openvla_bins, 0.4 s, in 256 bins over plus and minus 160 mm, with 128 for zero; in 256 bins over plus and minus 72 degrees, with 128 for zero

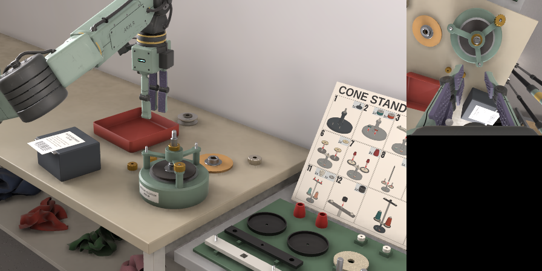R -114 -64 1509, -2 91 42, -44 37 -82, 37. Base. Camera 1571, 2 -91 -42

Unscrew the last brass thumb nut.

161 153 85 126 204 162 79 128 128 128
